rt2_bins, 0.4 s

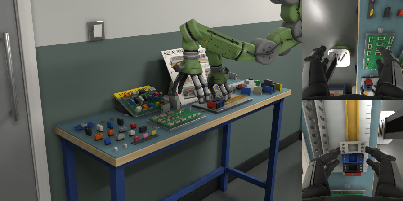R 393 164 50, 0 -18 -98, -100 0 0, 53, tips 18 -33 147, 18 36 147, -18 45 147, -18 -45 147. L 279 519 163, 0 0 -100, 100 -4 0, 126, tips 18 74 147, 18 -74 147, -18 -74 147, -18 74 147. Base. Camera -569 1529 545, 70 -66 -29, -69 -73 -1

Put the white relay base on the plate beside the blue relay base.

0 129 131 122 126 126 127 177 128 128 128 128 128 128 128 128 128 128 128 128 128 128 128 128 128 128 0 128 128 128 128 128 128 128 128 128 128 128 128 128 128 128
